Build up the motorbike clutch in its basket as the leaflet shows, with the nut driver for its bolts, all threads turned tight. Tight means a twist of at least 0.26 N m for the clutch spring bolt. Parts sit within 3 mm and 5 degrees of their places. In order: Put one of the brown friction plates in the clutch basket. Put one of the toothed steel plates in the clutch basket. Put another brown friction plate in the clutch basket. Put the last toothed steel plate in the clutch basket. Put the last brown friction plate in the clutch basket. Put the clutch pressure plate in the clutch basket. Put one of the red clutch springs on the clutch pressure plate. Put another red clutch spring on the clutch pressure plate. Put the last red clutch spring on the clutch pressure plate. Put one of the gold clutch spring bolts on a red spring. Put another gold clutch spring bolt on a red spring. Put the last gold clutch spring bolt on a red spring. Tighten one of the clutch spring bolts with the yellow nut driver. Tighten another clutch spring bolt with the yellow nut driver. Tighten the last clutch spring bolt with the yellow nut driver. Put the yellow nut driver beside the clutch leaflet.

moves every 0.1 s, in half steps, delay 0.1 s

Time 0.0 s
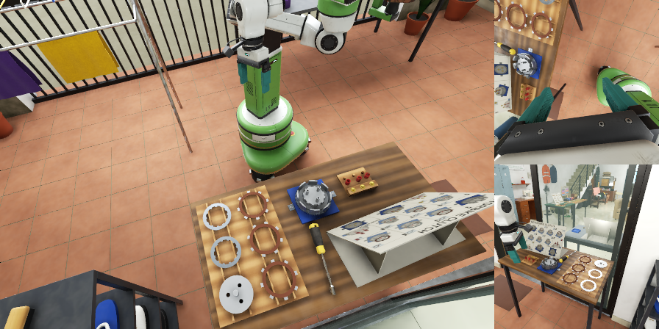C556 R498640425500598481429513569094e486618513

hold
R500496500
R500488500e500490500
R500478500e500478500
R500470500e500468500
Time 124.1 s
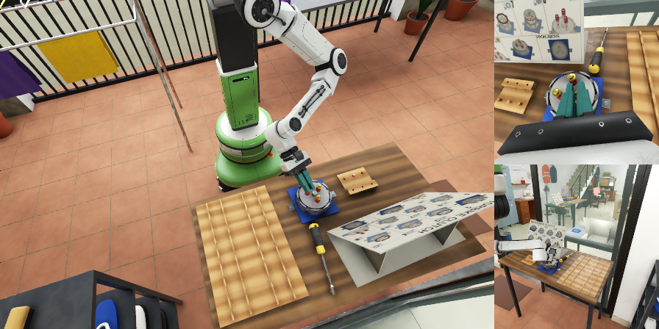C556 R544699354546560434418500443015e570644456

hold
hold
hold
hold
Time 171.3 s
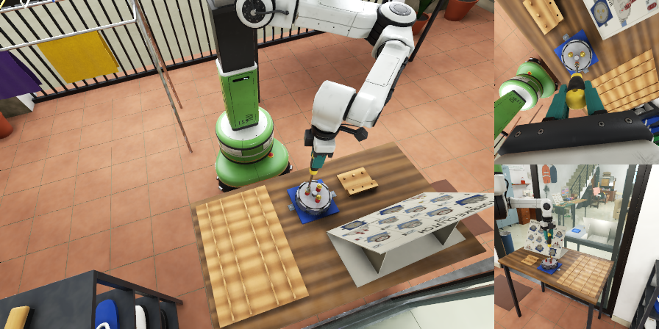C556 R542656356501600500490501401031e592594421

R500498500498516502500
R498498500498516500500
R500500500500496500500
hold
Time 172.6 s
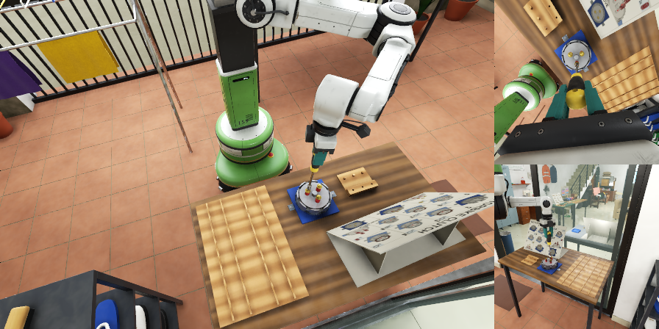C556 R543651356500600501499501400031e592595422

R508496502500398500500
R510498502500394500500
R512500505500394500500
R512500505500394500500e498518510
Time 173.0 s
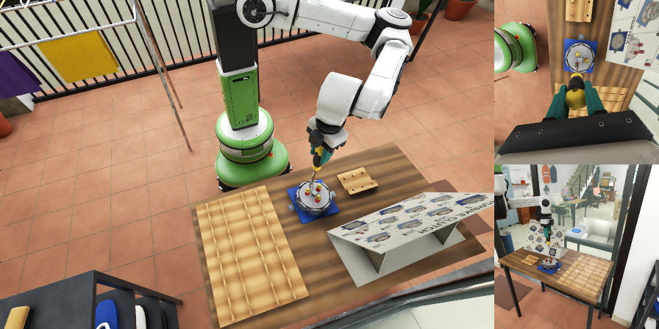C556 R545651356500600500561500421031e592597423

R512500505500394500500e499514512
R512498505500394500500e498516510
R514498505500394500500e497520512
R514498505500394500500e498514510
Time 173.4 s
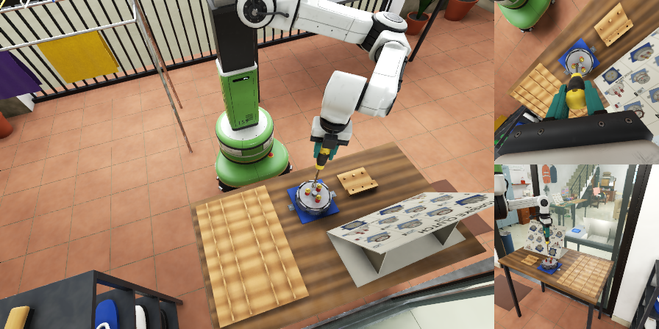C556 R548651357500600500600500496031e592602427

R514500507500394500500e501504514
R512500505500394500500e503496512
R512500505500394500500e506484510
R512502505500394500500e504492510
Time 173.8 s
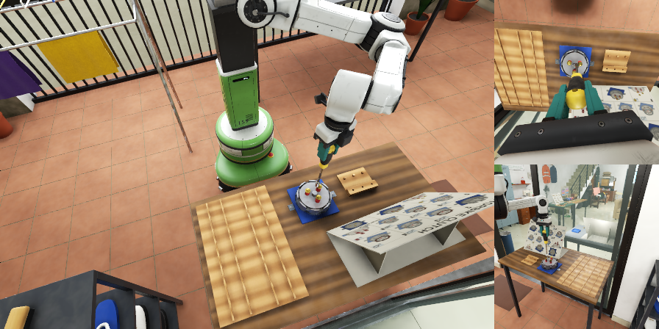C556 R550651358500600500574500567031e592602429

R512502505500394500500e498510508
R510502502500394500500e496522508
R508502502500394500500e502496506
R506502500500402500500e504488504
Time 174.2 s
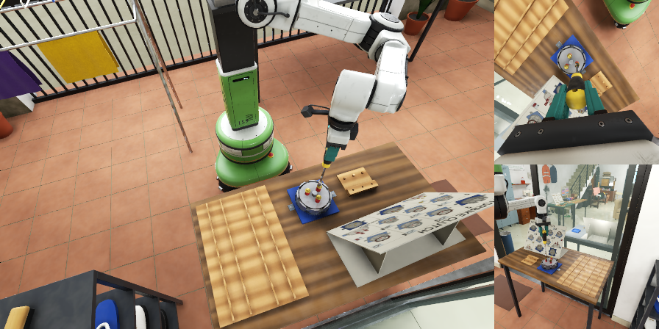C556 R552652359500600500515500599031e592604431

R504500500500438500500
R500500500500476500500
hold
hold
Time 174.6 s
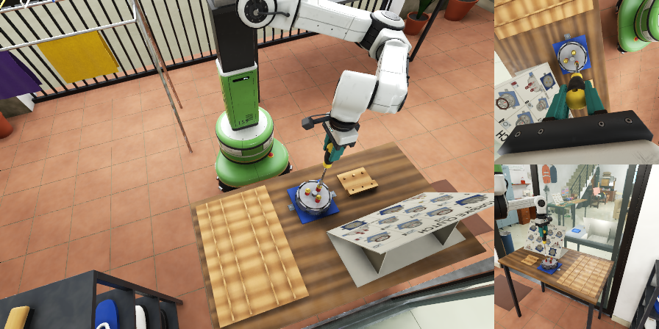C556 R553652359500600500478500597031e592603431

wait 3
R500500500500496500500
R500500500500490500500
R498500498500488500500
hold
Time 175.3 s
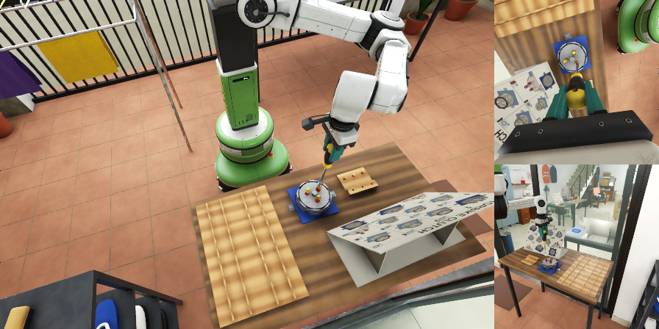C556 R553653359500600500473500596031e592603431

R500500500
R500504502
R500506502
R500506500
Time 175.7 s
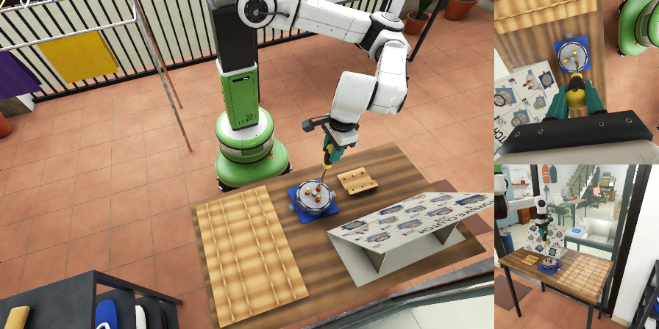C556 R553653359500600500472500596031e592604431

R500506500
R500506500
hold
R500500500
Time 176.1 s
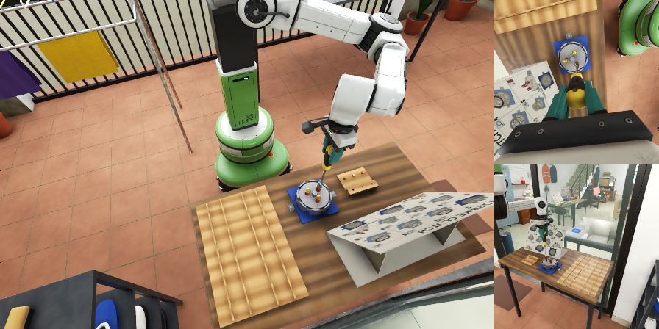C556 R553655359500600500472500596031e592605431

hold
hold
R498498502500548500500e504484500
R498498502500594500500
R500500502500614500500e508472502
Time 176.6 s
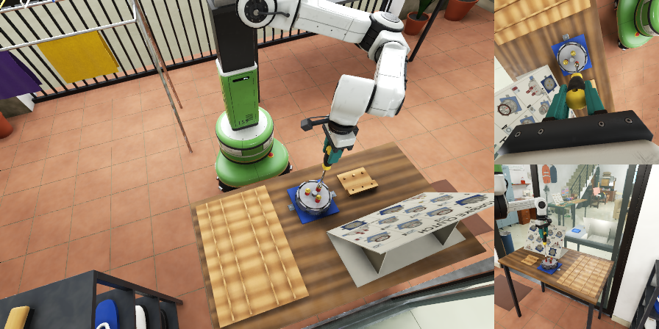C556 R553655359500600500505500600031e592602431

R500500502500614500500
R500500502500614500500e506474500
R500500502500616500500
R500500502502616500500
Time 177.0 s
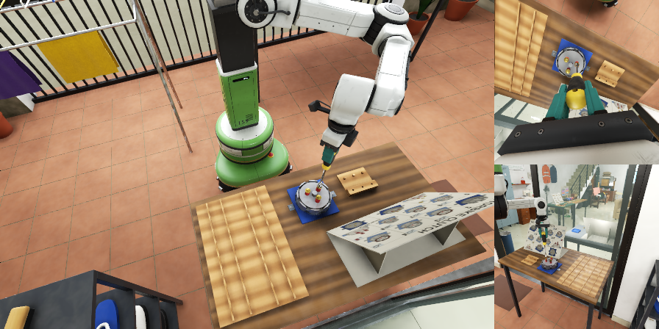C556 R553655359500600500570500571031e593598431

R500500500502616500500e504478496
R500500502500616500500
R502500502500616500500
R502500502500614500500
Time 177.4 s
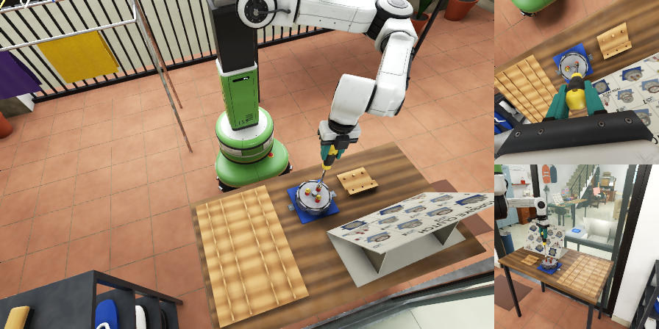C556 R553655359500600500599500483031e594594431

R502500500500614498500e498500496
R500500500500616498500
R502500500500616498500
R502500500500616500500e500504502
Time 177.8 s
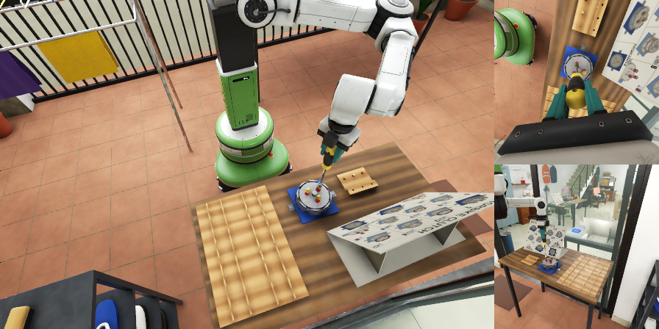C556 R553655359500600500562500422031e594593431

R502500498500616500500
R500500498500616498500e500502498
R500500500500614498500
R500500500498616500500e500502502
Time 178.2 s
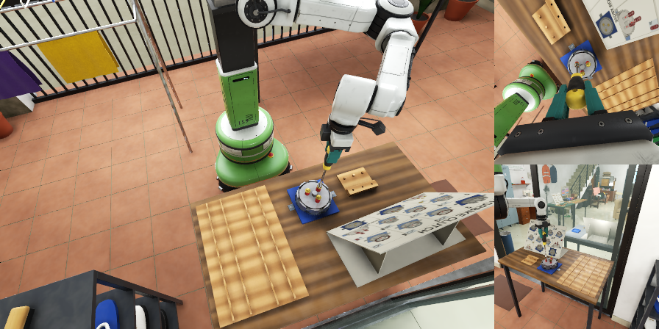C556 R553655359500600500472500404031e594593431

R502500498500616500500
R500500498500616500500e500498498
R500500498498616500500e498506500
R498500500498616500500
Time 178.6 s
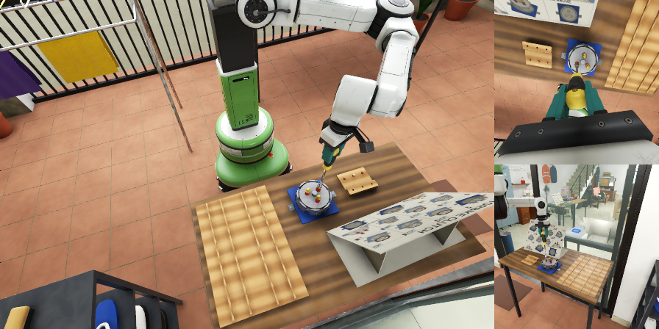C556 R554655359500600500415500448031e594593431

R498500498498608500500e500504502
R498500498500568500500
R500500500500526500500
hold
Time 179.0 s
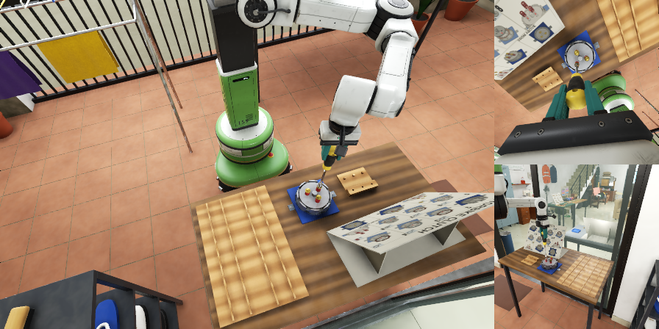C556 R553655359500600500400500508031e594594430

hold
hold
R500500500500500500513
hold
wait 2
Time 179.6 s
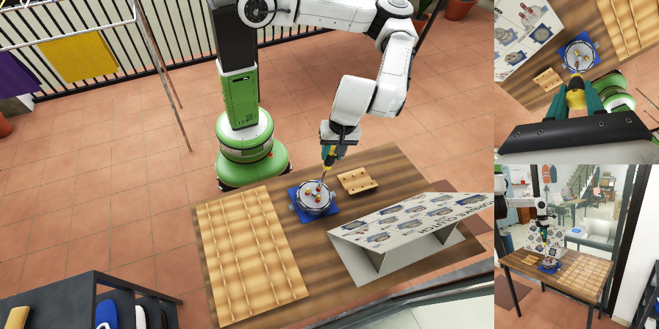C556 R554655359500600500400500508037e594594431

hold
hold
R498500500500474500500
R498498500500430500500
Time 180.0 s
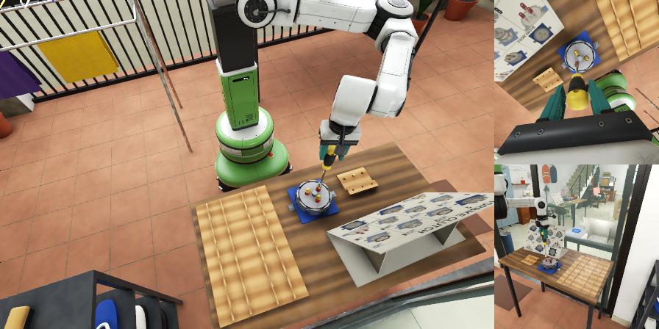C556 R554655359500600500400500506044e594594431

R500498500500398500500
R500498502500386500500
R500498502500384498500
R498498500500384498500
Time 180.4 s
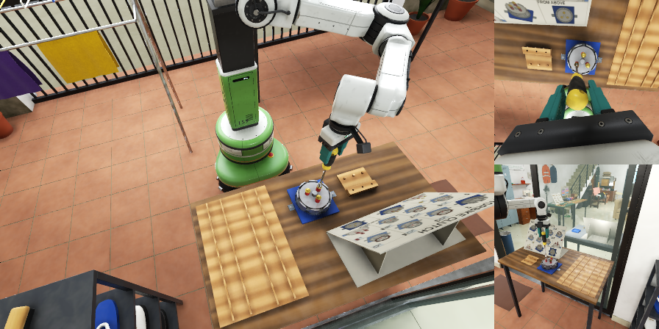C556 R553655359500600500422500438044e593598431

R498498500500386500500e496520500
R500498502500386500500
R500498502500384500500
R500500500500384500500
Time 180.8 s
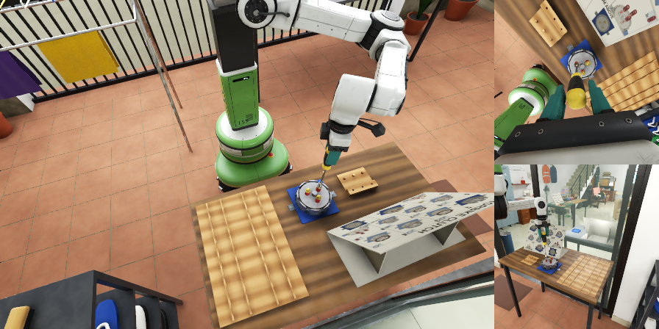C556 R553655359500600500494500400044e592603431

R500500500500384500500e492524500
R500500500500386500500
R500500500500386500500e498502498
R498500500502384500500e502496498
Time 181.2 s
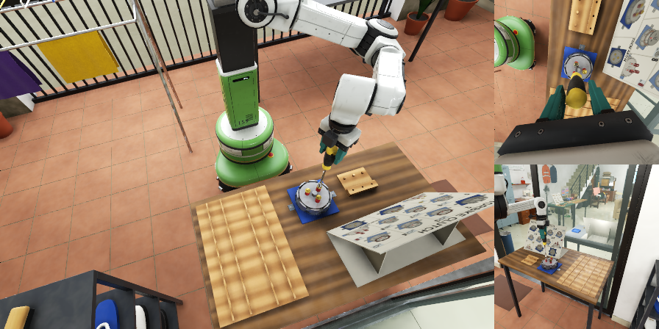C556 R553655359500600500578500437044e591609432

R500498502502384500500e500500498
R498500502500386500500e502494500
R500500500500386500500
R500498500500384500500e496512500
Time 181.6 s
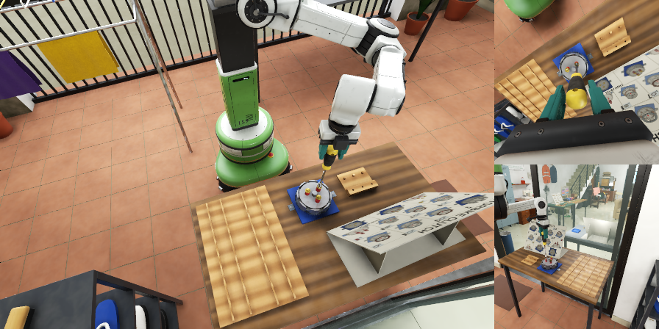C556 R553655359500600500600500506044e591608432

R500500500500384500500e502496502
R500498500500386500500e502494500
R500498500500386500500e498506500
R498500500500384500500e500498500
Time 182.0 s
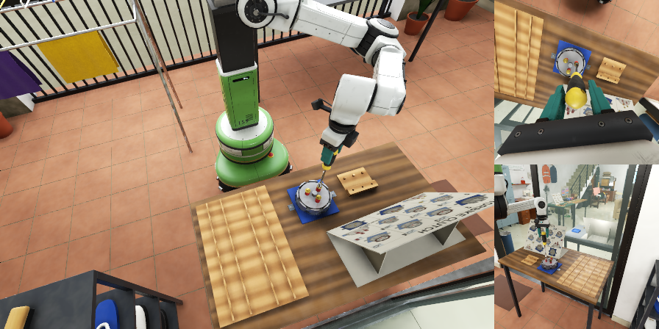C556 R553655359500600500553500585044e591609432

R500500500500384500500
R500500500500386500500e496514502
R500500500500386500500e502498502
R500498500500384500500e502496500
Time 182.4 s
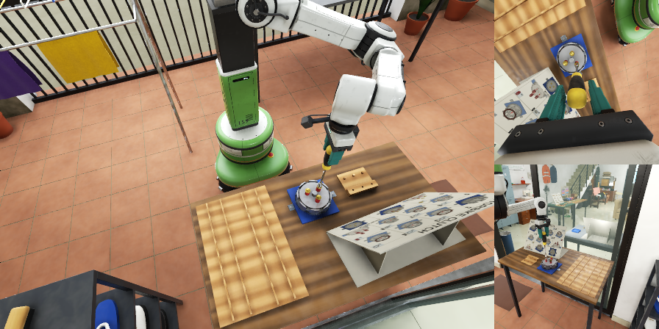C556 R553655359500600500472500596044e590610432

R500498500500410500500
R500500500500454500500
hold
hold
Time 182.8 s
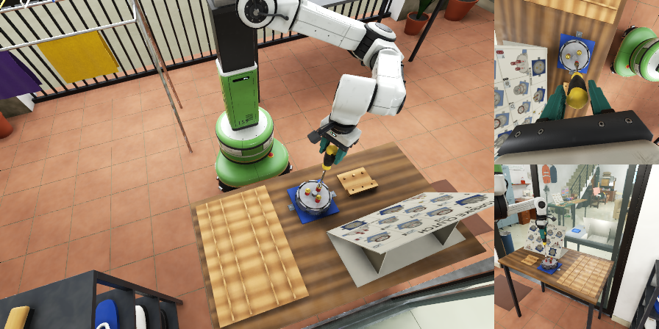C556 R553655359500600500436500576044e590611432

hold
R498500500500502500460
R498500500500500500460
R500500500500500500460
R500498502500500500460
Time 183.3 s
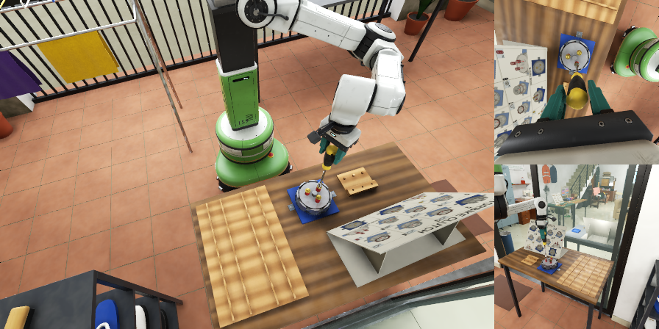C556 R553655359500600500436500577038e590611432

R500498502500500500466
hold
R500498500500526500500
R500500500500570500500e508476500
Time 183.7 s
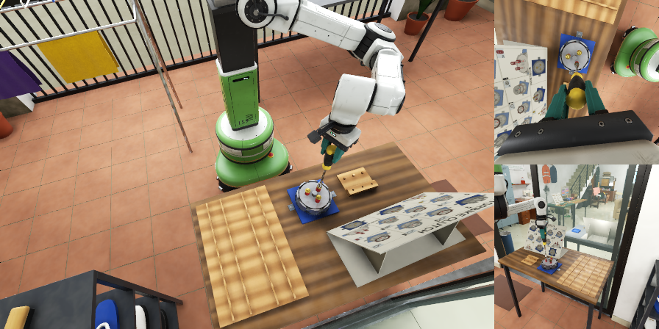C556 R553655359500600500437500578033e590611432

R500500500500602500500
R500500500500612500500
R498498500500614500500e508470496
R498498500500614500500
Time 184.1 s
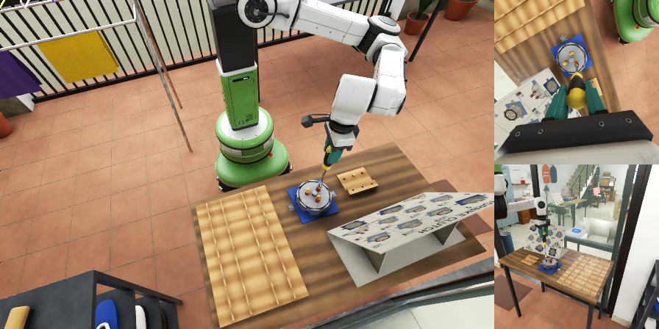C556 R553655359499600500515500599033e592605432

R498498500500616500500e508470498
R500498500500616500500
R500498502500614500500
R500498502500614500500e504472496
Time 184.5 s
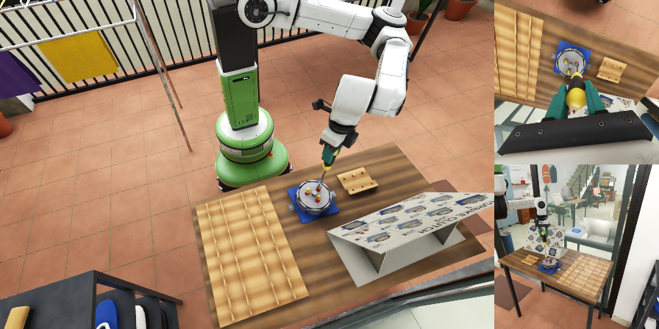C556 R553655359500600500584500554033e593600431

R500500502500614500500
R500500500500614500500
R500500500500616500500e502478494
R500500500500616500500
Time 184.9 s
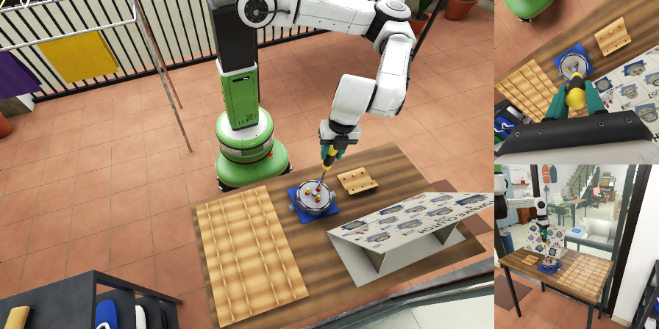C556 R553655359500600500599500484033e594596431

R500500500500614500500e500496498
R498500502500614498500
R500500502500614500500
R500500500500614500500e500500500
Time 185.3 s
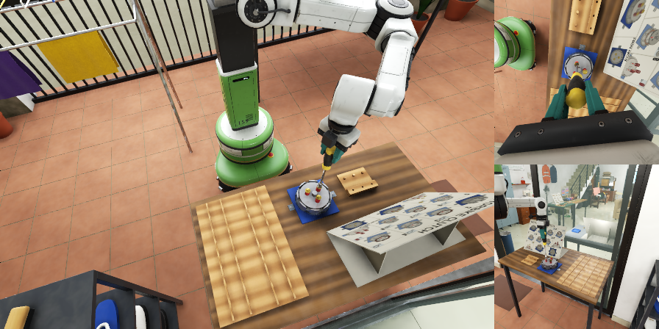C556 R553655359500600500545500411033e594593431

R500500500500614500500
R500500500500616500500e500506502
R500500500500616500500
R500500500500614500500e500500500
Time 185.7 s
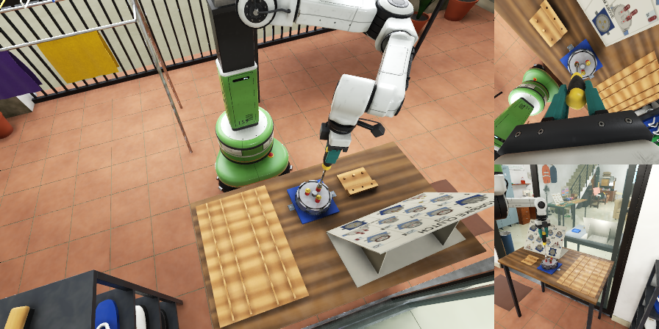C556 R553655359500600500463500407033e594594431

R500500500500614500500
R500500500500614500500e500500500
R500500500500616500500
R500500500500616500500e500504502
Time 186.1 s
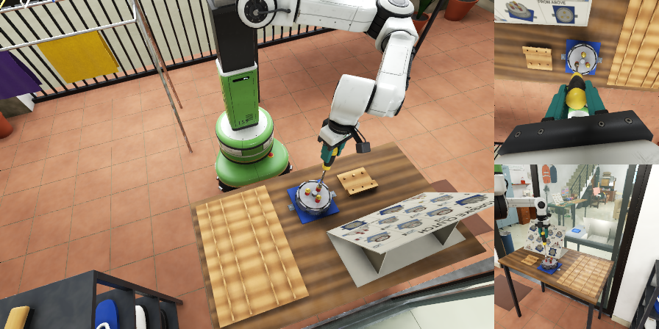C556 R553655359500600500406500465033e594593431

R500500500500590500500e500510504
R500500500500544500500
R500500500500512500500
hold
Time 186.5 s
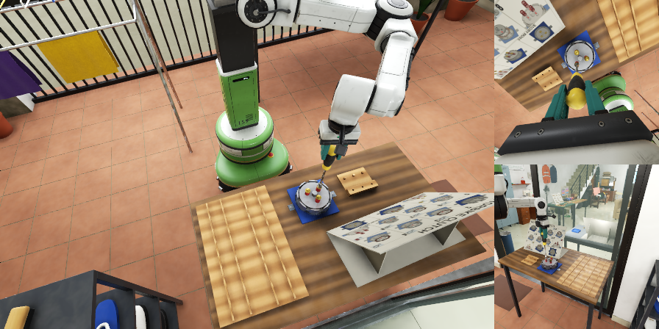C556 R553655359500600500400500505033e594594431

hold
R500500500500500500511
hold
hold
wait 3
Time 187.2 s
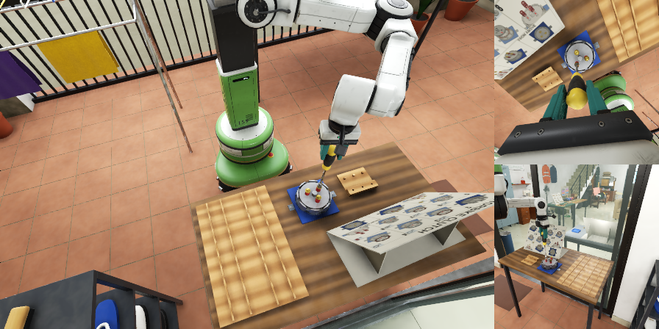C556 R553655359500600500400500505042e594594431

R500498502500474500500
R500498502500430500500
R500500500500398500500
R498500500500386500500
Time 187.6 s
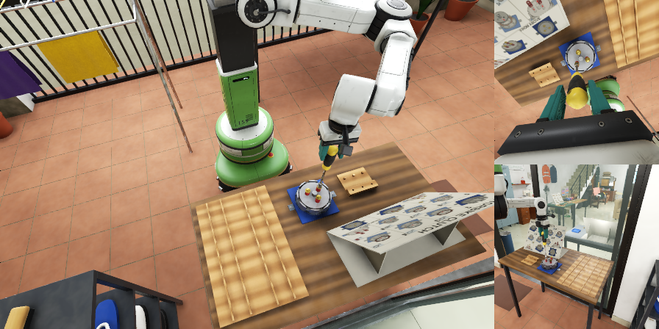C556 R553655359500600500402500482044e594596431

R500500500500384500500
R500498500500384500500e496518500
R500498500500386500500
R498500500500386498500
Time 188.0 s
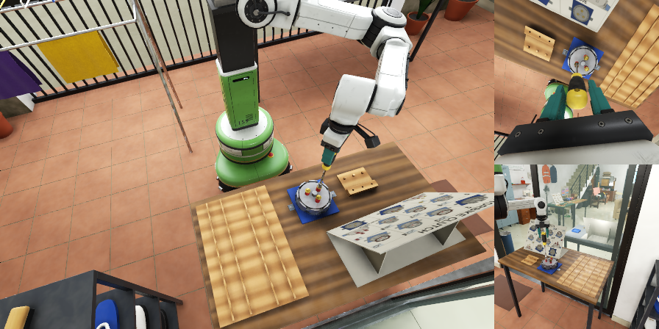C556 R553655359500600500447500415044e593601432

R498500500500384498500
R500500500500384500500
R500500500500386500500e492526500
R500500500500386500500
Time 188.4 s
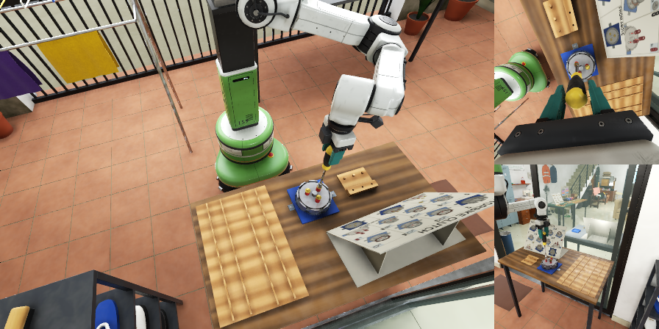C556 R553655359500600500538500408044e591608432

R500498500500384500500e502494500
R500500500500384500500
R500500502500386500500e498504500
R498500500500386502500e502496502
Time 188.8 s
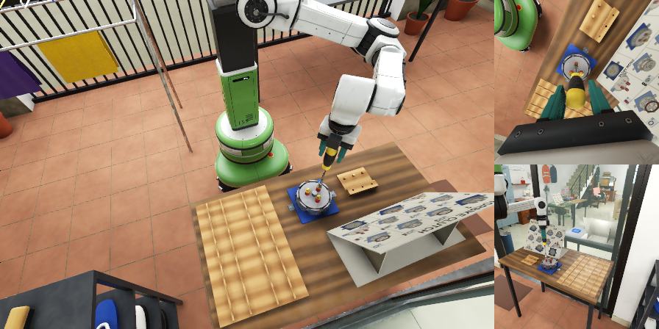C556 R553655359500600500594500467044e590610432

R500498500500384500500
R500498500500384500500e496512500
R498500500500386500500e500498500
R500500500500386500500e502494500
